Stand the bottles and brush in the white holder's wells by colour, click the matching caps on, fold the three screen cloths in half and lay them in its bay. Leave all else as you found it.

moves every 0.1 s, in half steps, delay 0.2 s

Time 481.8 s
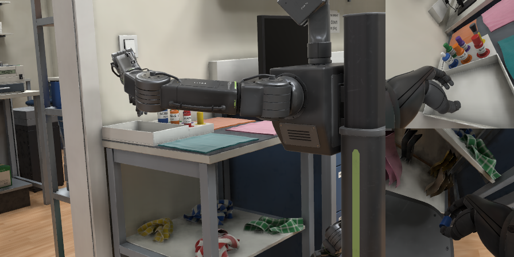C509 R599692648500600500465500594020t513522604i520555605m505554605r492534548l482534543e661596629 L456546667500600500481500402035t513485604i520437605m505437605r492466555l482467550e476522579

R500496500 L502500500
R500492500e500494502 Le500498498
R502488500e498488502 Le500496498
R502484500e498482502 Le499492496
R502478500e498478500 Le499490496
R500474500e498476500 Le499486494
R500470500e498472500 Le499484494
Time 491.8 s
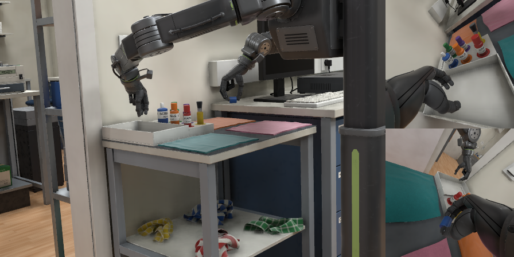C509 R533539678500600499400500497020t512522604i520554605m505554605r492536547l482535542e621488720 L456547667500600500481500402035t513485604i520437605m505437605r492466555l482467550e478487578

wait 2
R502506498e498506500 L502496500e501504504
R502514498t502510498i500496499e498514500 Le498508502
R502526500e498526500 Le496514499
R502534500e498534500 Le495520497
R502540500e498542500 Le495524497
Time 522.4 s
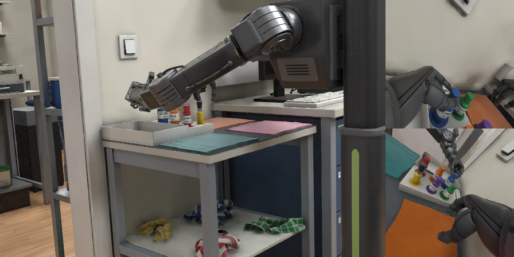C509 R511544734500600500408500462044t512511605i520567605m506567605r492534556l482533550e601500718 L469543703568534565570498428009t513478605i513450605m505462554r492465548l482466544e487523589

L502504498
L502498498
hold
hold
hold
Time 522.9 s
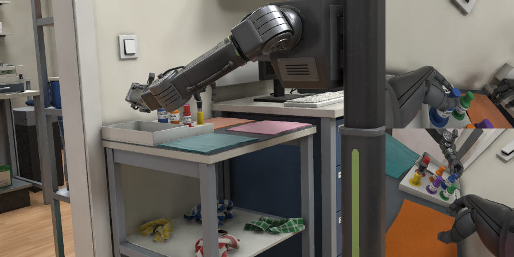C509 R511544734500600500408500462044t512511605i520567605m506567605r492534556l482533550e601500718 L469544703568534565570498428009t514478605i513450605m505462554r492465548l482466544e487523590

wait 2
L502500498t500484496i502514495m500501501r499500501
L502504498t501476492i504521491r499500500
L502506498t501475491i504523490m500500499l500499500
Lr500499499
L502506500l500499499
L502506500t501476492r500499499
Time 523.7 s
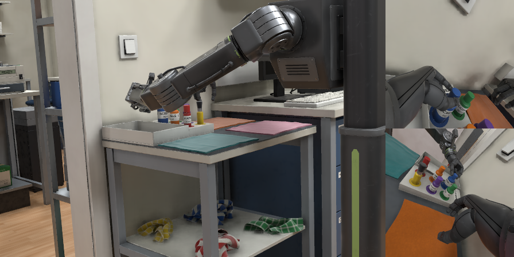C509 R511544734500600500408500462044t512511605i520567605m506567605r492534556l482533550e601500718 L469544703568534565570498428008t514477604i514450606m505463554r491465548l482465544e487523590

L502506500
L502506498
L502508498
hold
hold
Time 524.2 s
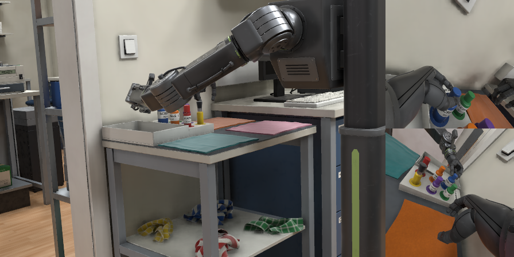C509 R511544734500600500408500462044t512511605i520567605m506567605r492534556l482533550e601500718 L469544703568534565570498428008t515477605i515450606m505462553r491464547l482465543e487524590

hold
L502506500
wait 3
L502500500t498479493i502520491
Lt497481494i501518492
L502498500t497483495i501517493
L502496500i503516494
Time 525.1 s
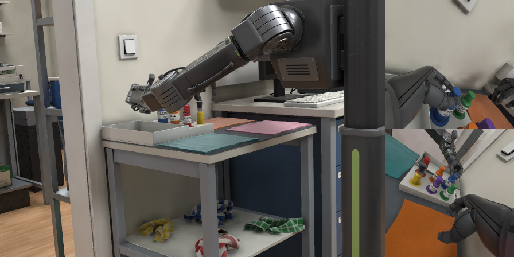C509 R511544734500600500408500462044t512511605i520567605m506567605r492534556l482533550e601500718 L469544703568534565570498428008t515477605i514450606m505462553r491464547l482465543e488524590

L502494498t499484496i503515495
L502492498
L502490498t500485496i503514495
Li502514495
L504490497
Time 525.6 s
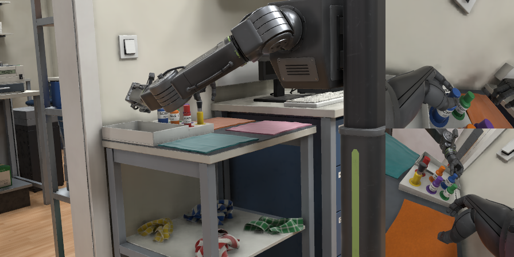C509 R511544734500600500408500462044t512511605i520567605m506567605r492534556l482533550e601500718 L469544703568535565570498428009t513478605i514450606m505462553r491464547l482465543e487523589

hold
hold
Lt501486496
hold
hold
hold
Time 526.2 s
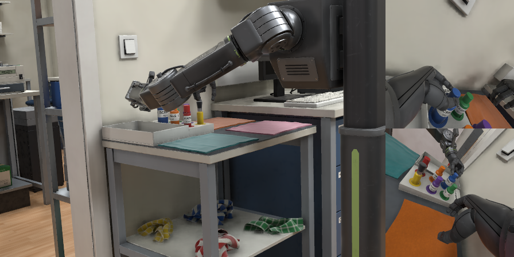C509 R511544734500600500408500462044t512511605i520567605m506567605r492534556l482533550e601500718 L469542703568535565570498428009t513478605i514450606m505462553r491464547l482465543e487523589

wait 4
L502500500
L502502500
L502504498
L502504498
hold
L502502498t501489497i500510496
Lt500496499i500504499
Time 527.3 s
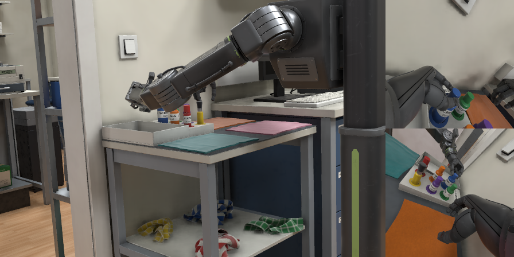C509 R511544734500600500408500462044t512511605i520567605m506567605r492534556l482533550e601500718 L469543703568535565570498428009t513478605i514450606m505462553r491464547l482465543e487523589

Lt500501500i500499500
Lt500501500i501499500
Lt500502500i501498500
Lt500502500i500498500
Lt500505500i500493500m500500501r500501501l500501501
Lt500509499i499488499m500501505r500500503l500500502
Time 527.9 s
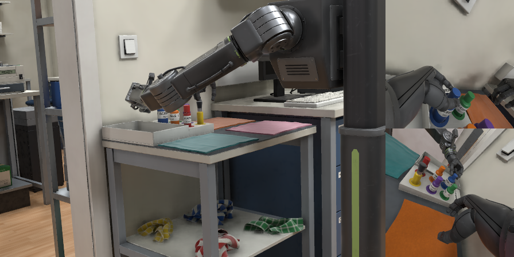C509 R511544734500600500408500462044t512511605i520567605m506567605r492534556l482533550e601500718 L469544703568535565570498428013t513480605i514447606m505462553r491464547l482465543e487523589

Lt500509499i499488499m500500505r500502505l500501503
Lt500505500m500500505r500501503l501502504
Lt499501500m500500505r500502504l501502504
Lt500499500l500500503
Lr500501503l500500502
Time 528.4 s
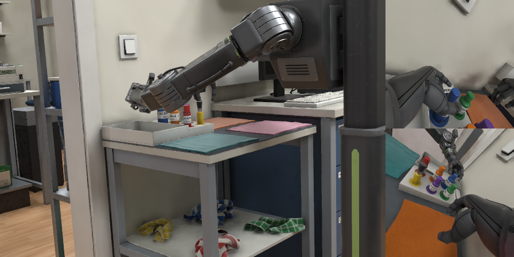C509 R511544734500600500408500462044t512511605i520567605m506567605r492534556l482533550e601500718 L469544703568535565570498428028t513489604i513434605m505463559r491466552l482467547e487523589

Lm500500501
Lm500500501
Lr500500501l501500501
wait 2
R505498493 L499496494
R508498488500498500500i500501500m500501500 L492492489
R515496481 L482486479
R520494474500496500500t500499500i500502500 L472482469
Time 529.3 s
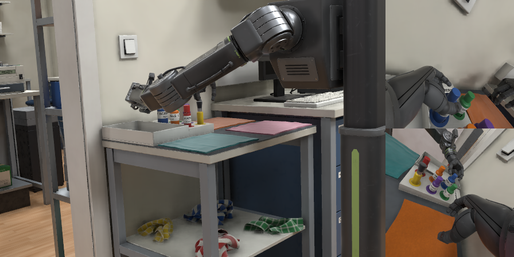C509 R511544734500600500408500462044t512511605i520567605m506567605r492534556l482533550e602500718 L469544702568535565570498428027t513488604i513434605m505463562r492467555l482467550e487523589

R528494464500494500500m500501500 L463474454498504502500
R534492455500492500500t500498500i500502500m500502500 L461468444495508507500t500502500i500498500
R543492445500490500500 L474468446492516514500
R547490438500488500500t500498500i500502500m500502500 L489470451492522520500t500503500i500497500
R551490434500488500500 L502474459490528522500
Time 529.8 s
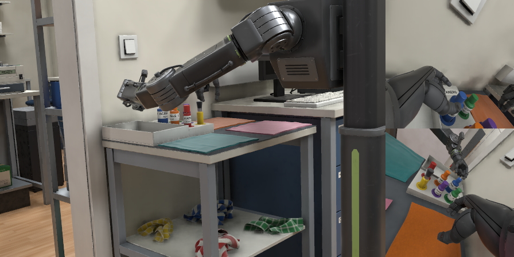C509 R516543727500600500409500458047t512509605i520569605m506569605r492534556l482533550e609501720 L462540695569537563568498427027t513488604i513433605m505463562r492467555l482467550e484520584

R552490431498488500500t500498500i500502500m500502500 L511476463488530525500t500502500i500498500
R552490431498488498500e548492505 L516478466488530525500t500502500i500498500
R550492430498488498500t500498500 L516476466488530525500t500502500
R547492426500486498500 L516478466488530525500t500503500i500497500
R543494425500488498500i500501500m500501500 L516478466488530525500
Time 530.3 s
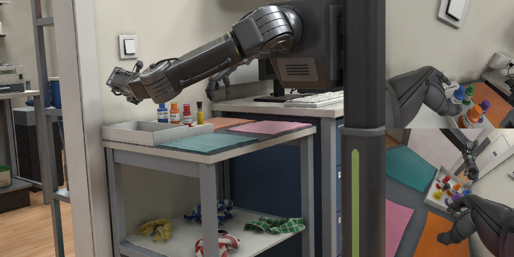C509 R526541714499600501413500451052t512507605i520572605m506572605r492534556l482533550e620500721 L463535686572552546553502415032t513491604i513430605m505463562r492467555l482467550e481515581

R536496422500488498500 L516478468488530525500t500503500i500497500e489464498
R532498419498488500500t500499500i500501500m500501500 L518478468488530525500
R523500416498488500500i500501500 L520480468489530527500t500503500i500498500
R519502415498490500500m500501500 L522484467491530526500
R511504417498490498500 L525488471495530525500t500502500i499498500
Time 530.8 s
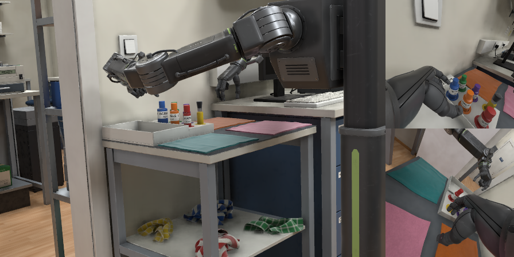C509 R534541699500600501417500444054t512506605i520573605m506573605r492534556l482533550e626500721 L466532679569568526533502406037t512495604i513426605m505463562r492467555l482467550e479508580

R505508416500490498500 L529492472497530525500
R496510415500492500500 L532496474500530524500t500502500i500498500
R492510416500492500500e463508499 L534500473502532524500i500498500
R490510416498492500500e459508498 L538502475504532524500t500502500
R488510417498492500500 L540504474504532524500t500502500i500498500
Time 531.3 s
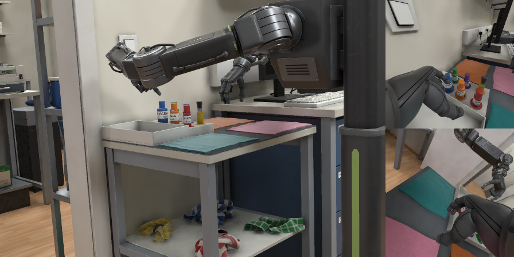C509 R535542682500600501421500439055t512506605i520573605m506573605r492534556l482533550e621502721 L471530673559580510513504401041t512498604i512424605m505463562r492467555l482467550e478506578

R488512417500492500500 L540506476504530524500
R488512415500494500500 L540506476504532524500t500502500i500498500
R488512417500494500500 L540506476506532523500
R488512417500494500500 L540506476506532523500i500498500
R486512417500492502500 L540506476506530523500
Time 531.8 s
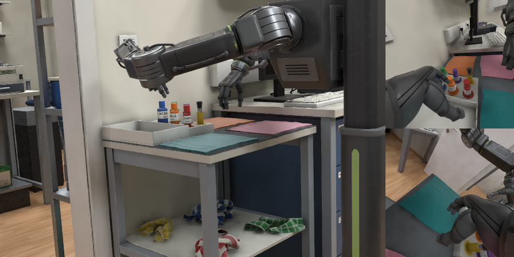C509 R532545665500600501424501435055t512506605i520573605m506573605r492534556l482533550e611504719 L479532668545589501489507401046t513501604i512421605m505463562r492467555l482467550e477506574

R486512417498492502500 L540506476504530524500t500501500i500498500
R488512417498492502500 L540506476504532524500
R488512417498494500500 L540506476504532524500t500502500
R488512417500494500500 L540508476504532524500e498494490
R489512419500494500500 L540508476504530524500t500502500i500499500e498494490
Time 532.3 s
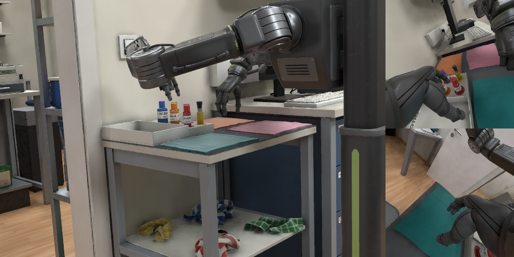C509 R529547648500600500428500431055t512506605i520573605m506573605r492534556l482533550e598509715 L486534663529596497466507406048t513502604i512419605m505463562r492467555l482467550e477506571

R490518427500494500500 L540508476504530524500e498494490
R492524434500494502500 L540512476504530524500t500502500i500498500e500500490
R493534450 L539522478506530521500e500502492
R495538462500496502500 L535534481506528519500i500498500e502510491
R498540476 L528544485505524515500t500501500
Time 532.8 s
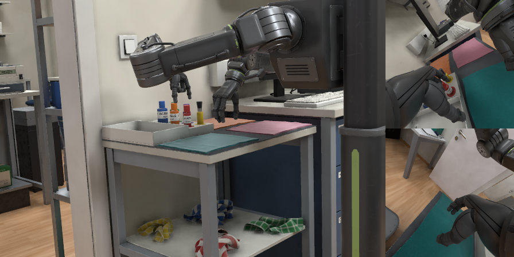C509 R527551632500600500431501428055t512506605i520573605m506573605r492534556l482533550e587513708 L493536658511599496446503416052t512505604i512417605m505463562r492467555l482467550e477505568

R501538484 L520550488504518511500t500501500i500499500
R502534491 L515548491503514507500
R503528495 L511540494503510504500t500501500
R502520500 L509528494502506502500
R502514500 L506520497502504502500
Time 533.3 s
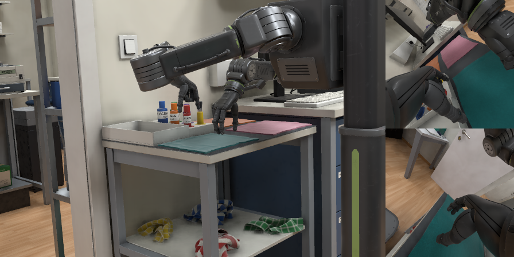C509 R526559628500600500432500427055t512506605i520573605m506573605r492534556l482533550e586518705 L497545655501600499434500425055t512506604i512415605m505463562r492467555l482467550e478509567

hold
hold
hold
hold
hold
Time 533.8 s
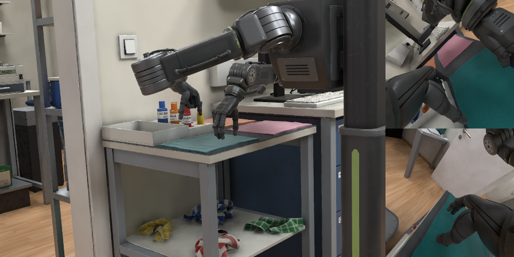C509 R526562628500600500432500427055t512506605i520573605m506573605r492534556l482533550e586519705 L498549655500600500432500427055t512507604i512415605m505463562r492467555l482467550e478510566

hold
hold
L502500502
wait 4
Li501499500m500500504
Lt500501500i504498500m499496519
Lt500503500i506497500m499477537
Lt500503499i506497499m500456537
Li504497499m501453524
hold
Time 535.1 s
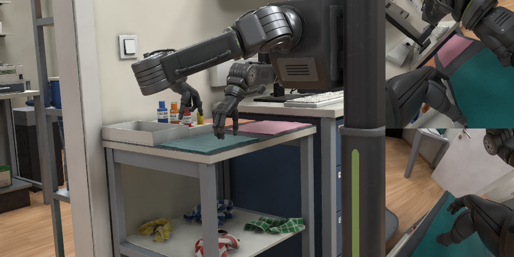C509 R526562628500600500432500427055t512506605i520573605m506573605r492534556l482533550e586519705 L498549655500600500432500427068t512510603i518413605m504445598r492467555l482467550e478510566

Lm501484501
hold
R502500500
R502502500
R502506500
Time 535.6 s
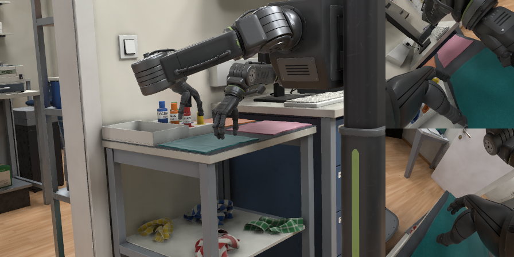C509 R526562628500600501432500427055t512506605i520573605m506573605r492534556l482533550e586519705 L498549655500600500432500427080t512510603i519413605m506411606r492467555l482467550e478510566

R502508500
R502512498498498498500
R502514498
R502514498
R500514500e500500498
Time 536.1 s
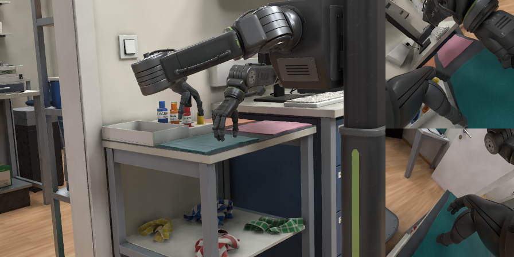C509 R526564627500600500432500426055t512506605i520573605m506573605r492534556l482533550e586520704 L498549655500600500432500427080t512510603i519413605m506411606r492467555l482467550e478510566

R502514500e500500498
R502514500
R502514500
R502514500
R502514500
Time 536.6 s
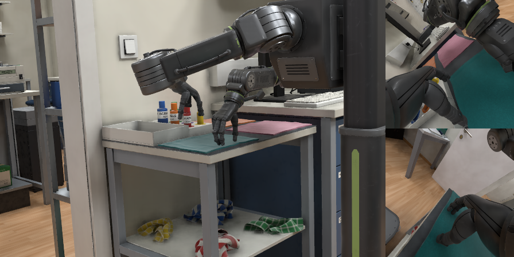C509 R526567627501600499432500426055t512506605i520573605m506573605r492534556l482533550e587521704 L498549655500600500432500427080t512510603i519412605m506411606r492467555l482467550e478510566

R502498500
R502498500
Ri500501500
Rt501499499m499501500
hold
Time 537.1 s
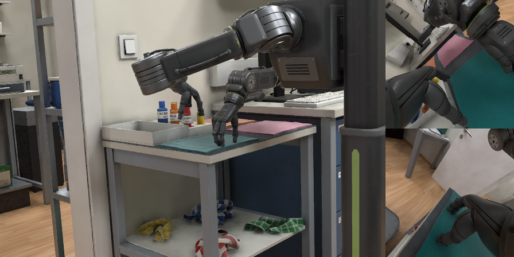C509 R526567627500600499432500426055t512505605i520573605m506573605r492534556l482533550e587521704 L498549655501600500432500427080t512510603i519412605m506411606r492467555l482467550e478510566

hold
Ri499501501
hold
R502502500
R502504500t501500501i500502500m500501501
hold
Rt500503500i500499499m500498500
R502504500t500508500i500500499m500497500
Rt502526497i499491500m500488498r500500498l500500499
R502504500t504541489i499481498m500479495l500500498
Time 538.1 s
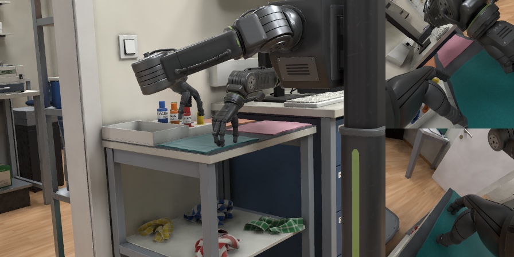C509 R526567627500600499433500426054t512506604i520573605m505573605r492534556l482533550e587521704 L498549655500600500432500427080t512510603i519412605m506411606r492467555l482467550e478510566

Rt503536489r500500497
R502506502t502519493i499484497m500487497l501500498
Rt499498503i500490499m500495501r500500498l501500498
Rt498490506i500495500m500499502r500500498
Rt498490505r500500498l500500498
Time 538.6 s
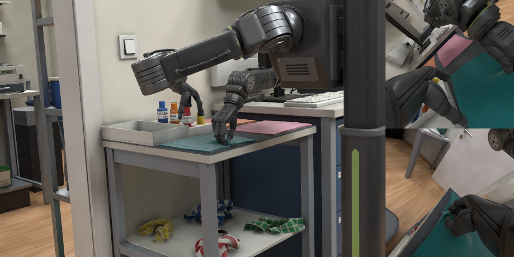C509 R525568627500600499432499426003t515541597i519560604m505554602r492534553l483533547e587521704 L498549655501600500432500427080t512510603i519412605m506411606r492467555l482467550e478510566

Rm500500501r500500498l500500498
Rt499494502i500496500m500501501l500500499
Rt499489503i500501501m500507502r500500501l500500501
Rt499481503i500506501m500513502r500501503l500500503
Rt500480502i500508500m500514501r500500503
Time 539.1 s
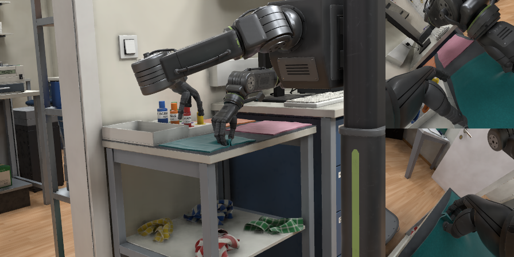C509 R525567627500600499432499426015t513530603i520560605m505554604r492533550l482533545e587521704 L498549655500600500432500427080t512510603i519412605m506411606r492467555l482467550e478510566

Rt500481501i501509500m500513501
Rt500483500i501510500m501511501r500500502l500500501
Rt500484500i501509500m501509501l500500501
Rt500485499i501509500l500500501
R504504499t500487499m500506500r499500501l500500501
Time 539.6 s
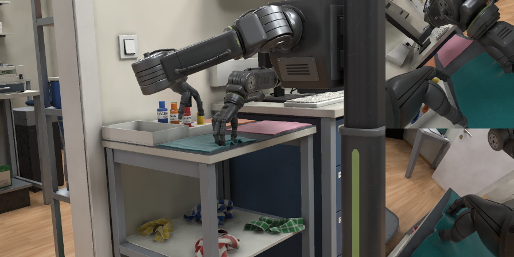C509 R526567627500600499432500426042t513513604i520566605m505568605r492534554l482533548e587521704 L498549655500600500432500427080t512510603i519412605m506411606r492467555l482467550e478510566

Rl500500501
Rt500497500i500501500m500501500
Rt501520499i499491499m500491499r500500499
Rt503538492i499481497m499483496r500500498l500500498
R502506500t505548483i498475495m499477493
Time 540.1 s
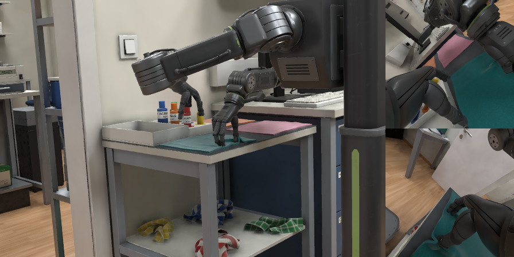C509 R526567627500600499432500426050t512506604i520569605m505569604r491534555l482533549e587521704 L498549655500600500432500427080t512510603i519412605m506411606r492467555l482467550e478510566

Rt505541482i498476494m499479493r500500497l501500498
Rt502518492m500487497l501501498
Rt500507498i499488498m500493500r500500498
Rt500501501i500491499m500495501r500500498l500500498
R502504502t499496503i500494500m500497501r500500498l500500498
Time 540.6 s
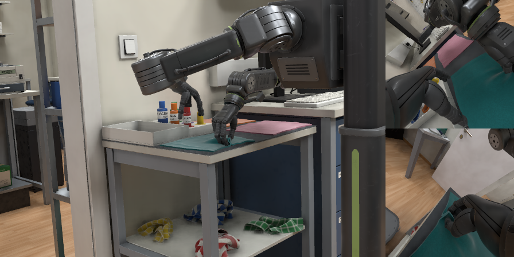C509 R526568627500600499432499426001t515539599i519554604m505551602r492534552l482534546e587521704 L498549655500600500432500427080t512510603i519412605m506411606r492467555l482467550e478510566

Rt499495503m500498501r500500498
R504506501t499495502i500496499m501499500
Rt499491503i500501500m501504501r500500501l500500501
Rt499486502i500507500m501509501r500501504l501498503
Rt499485503i500508501m500511502l500499505
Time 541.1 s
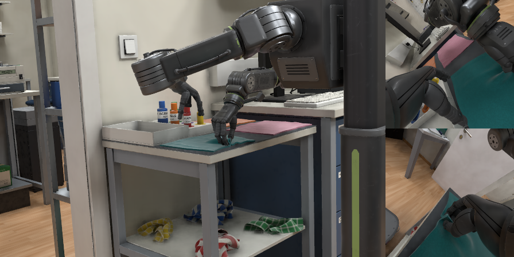C509 R525568627500600499432499426006t514532602i520552605m505550604r492533550l482534545e587521704 L498549655500600500432500427080t512510603i519412605m506411606r492467555l482467550e478510566

R504504501t499486502i500509501m500511502r500501503
Rt499486502i501509502m500510502r500500502
Rt499486501i501510501m500509501r500500502
Rt499487501i501509501m500509501
Rt499488501i501509501r500500501
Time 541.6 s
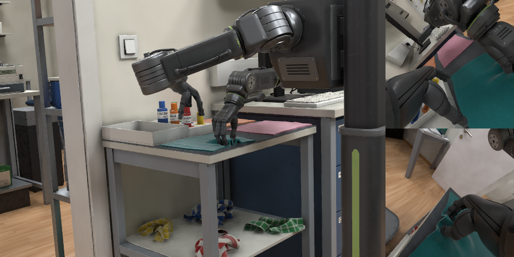C509 R526567627500600499432500426025t513521604i519558605m505559605r492534554l482533550e587521704 L498549655500600500432500427080t512510603i519412605m506411606r492467555l482467550e478510566

Ri501508501m500506502
Rt500500501i500500501m500498501
Rt500502500i500498500m500496500
R502504500t500501500i500501500m500501500
Rt501519495i499492498m500492497r500500499l501500499
Rt504535486i498484495m499484494r500500497l501500498
Rt506544477i498477492m499478491
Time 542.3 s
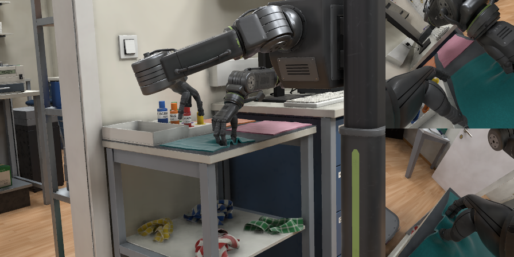C509 R526567627500600499432500426030t513518604i520560605m505562605r492534555l482533550e587521704 L498549655500600500432500427080t512510603i519412605m506411606r492467555l482467550e478510566

R502504500t505532481i498480492m499483493l501500498
Rt503523487i498483494m500488496r500500498l500500498
R504504499t502518491i498486495m500491497r500500498
Rt502513494i499487497m500493498r500500498l500500498
Rt501508498i500490498m500495499r500500498
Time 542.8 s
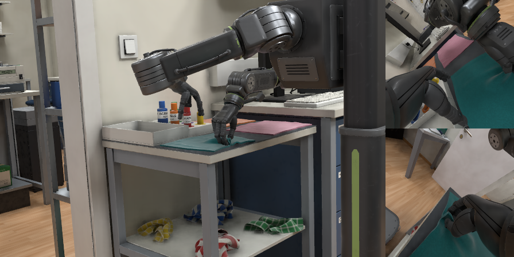C509 R526568627500600499432500426000t514539599i518553604m505550602r492534551l482533546e587521704 L498549655500600500432500427080t512510603i519412605m506411606r492467555l482467550e478510566

Rt500502500i500493499m500497500r500500498l500501498
Rt500501501r500500498
Rt499500501i500495499m500498500r500501498l500501498
Rt500507498i499491498m500495499l500501499
R504504499t502517492i499487496m500491496
Rt504529482i497480492m500485492r499501500
Rt505532478i497478490m499483490r499501499
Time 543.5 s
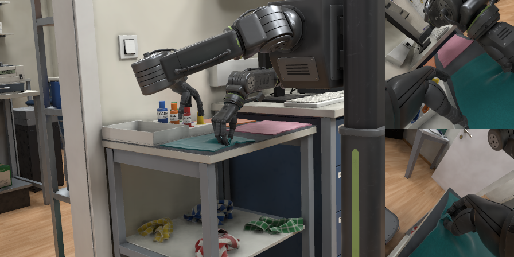C509 R525568627500600499432499426002t514536602i519551605m505549604r492535548l482535543e587521704 L498549655500600500432500427080t512510603i519412605m506411606r492467555l482467550e478510566

Rm498483490
Rt504532477m496482490r500501499
Ri493480490
Rt505532477i494479490l500500499
Ri494478490m498481490
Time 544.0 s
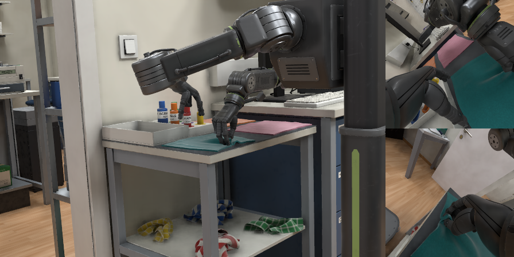C509 R526568627500600499432499426000t514538601i521549605m506549604r491536547l482535543e587521704 L498549655500600500432500427080t512510603i519412605m506411606r492467555l482467550e478510566

Rt505533477m498481489
hold
Ri494478489m499481489
Rt506534476
hold
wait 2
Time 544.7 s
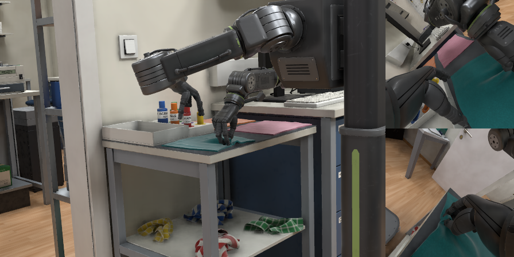C509 R526567627500600499433499426000t513537602i521549605m504548604r491536547l481535542e587521704 L498549655500600500432500427080t512510603i519412605m506411606r492467555l482467550e478510566

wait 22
R502504502 L502502500t500499501i501500500m500501500
R502502502 L504506499t500496502i500503501m500502500
R504500501502502500500 L506512497t500493502i500502501m500501500
R506498499 L507516497t500488502i500503501m500503500r500499499l500500499
R507498497502502502500m499480488 L509524494t500498500i500503500m500504500r500499500l500501500
R509496494 L511528494t500497500m500507500
R513496492i495477488 L509532494t500499499i500502499m500504499r500500501l500500501
